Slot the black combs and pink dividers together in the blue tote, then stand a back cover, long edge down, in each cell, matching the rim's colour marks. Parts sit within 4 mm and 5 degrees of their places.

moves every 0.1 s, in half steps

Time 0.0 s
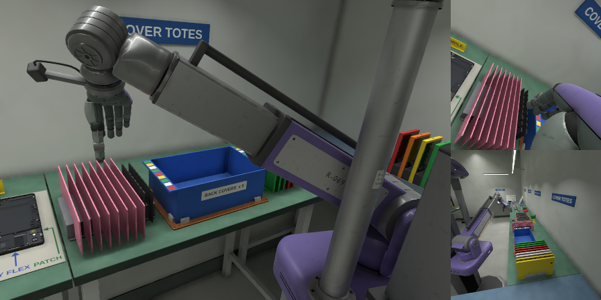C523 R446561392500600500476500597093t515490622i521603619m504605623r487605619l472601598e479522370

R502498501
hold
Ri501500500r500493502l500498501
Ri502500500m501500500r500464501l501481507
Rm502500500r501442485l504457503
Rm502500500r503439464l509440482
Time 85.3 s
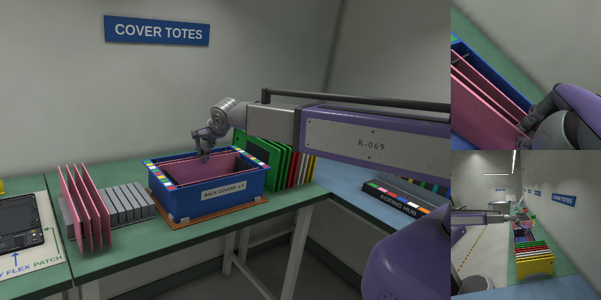C523 R493607480506599514452491587000t513541621i523553621m505555622r492529565l483531556e525554434

R501530499504500504500t502512495i499494498m500493497
R501516499t501504498i500498499m500498499r500500499
Rt500499500i500501500m500501500r500500501l501500500
R503502497r499500500l499500500
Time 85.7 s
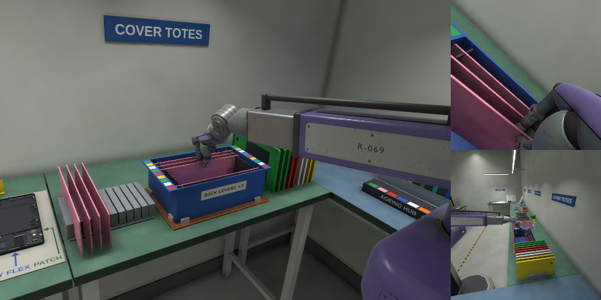C523 R493609480504599515452489587000t513540621i524555621m505556622r492529565l483531556e525558433

Rt500499500m500501500r500500499l499500500
Rt500499500i500501500m500501500r500500499l500500501
R503498500t500497500i500503501m500503500l501500500
Rt500496500i500504501m500505500
Rm500505500
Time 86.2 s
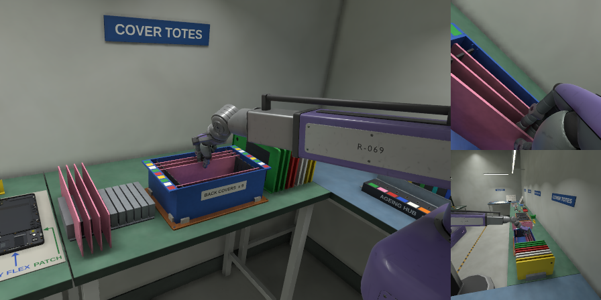C523 R493609480504599515452489587006t513537621i524558622m505558622r492529565l483531556e525558433

Rm499505500
R503492500m499505501
R503478500
R494460494500494500500t502502501i500499500m502501502r499503513l499502515
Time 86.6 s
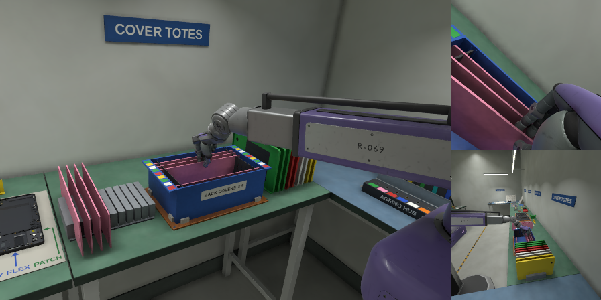C523 R493608480504599515452489587010t513535621i524559622m504563622r492529565l483531556e526557433

R479448484499484499500m502498501
R458454471500472497500m502497501
R437474458500458497500t501502499i500499500m500499500l500501504
R424490448500448497500t500500499m500497500
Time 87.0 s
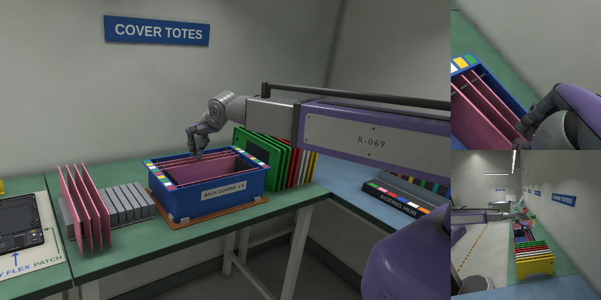C523 R485600475504599515437491577007t515538622i524558622m506561623r491532578l482532570e522550431

R419498445500444497500t500499500
R419498445499442496500r500499500
R419498445497442497500
R419498445497442497500i500501500
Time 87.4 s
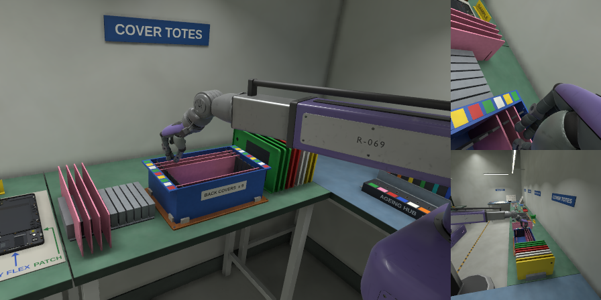C523 R469599464501599516412494547006t515537622i524558622m506558623r491531579l482532570e514549430

R419496445499444499500
R419496445499444499500
R419496445497444497500
R417498444497442497500
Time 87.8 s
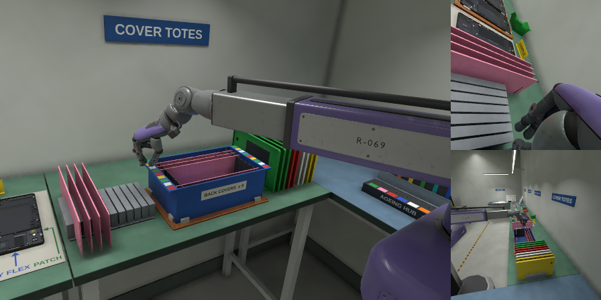C523 R452599453498599515401496510007t515536622i524559622m506558623r491531579l482532571e501548431

R419498445497444497500
R417498444497442497500
R419496445497442497500
R422502448499446499500
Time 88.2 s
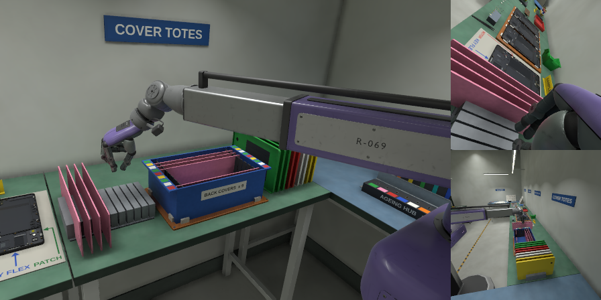C523 R435599442495599513404499471007t515536622i524559622m506558623r491531579l482532570e484547433

R429510452499452499500
R448520464499462499500
R472528480499478499500
R492524491
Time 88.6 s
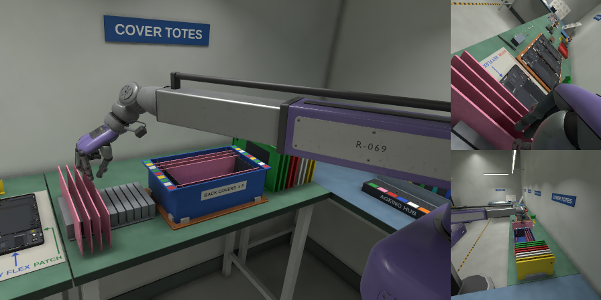C523 R423603434493599511415500447007t515537622i524559622m506558623r491531579l482532571e470550434

R500512497
hold
hold
hold
R501504501500498500500
